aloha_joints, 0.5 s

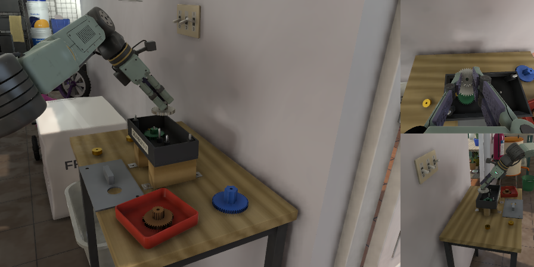R joints 74 106 -72 117 -104 81 65, 770 -128 962, 62 -20 -76, -30 -95 0, 22. Torso joints 555. Camera 263 -825 1214, 63 67 -38, 74 -67 3
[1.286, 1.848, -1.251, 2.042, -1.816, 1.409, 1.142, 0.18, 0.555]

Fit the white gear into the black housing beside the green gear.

[1.429, 1.789, -1.243, 2.152, -1.825, 1.382, 1.101, 0.15, 0.555]
